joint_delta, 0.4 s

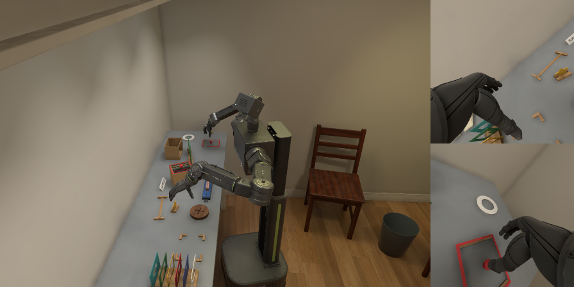R joints 71 124 -100 113 47 -48 82, 222 -652 948, 1 1 -100, 36 -93 0, 52, tips 12 7 104, 20 72 105, 5 72 105, -8 34 55, -18 33 50. L joints -48 105 60 121 83 -63 36, 481 286 1129, 0 1 -100, -98 20 0, 81, tips 13 10 103, 18 -89 104, 3 -90 105, -11 -90 102, -24 -88 86. Torso joints 762. Base. Camera 494 1418 2079, -14 -85 -50, -99 17 -2

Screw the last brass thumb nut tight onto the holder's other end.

R500500500499501501499501t500500500i500501500m500500500r500500500l500500500 L500501500500500500501500 B500489500
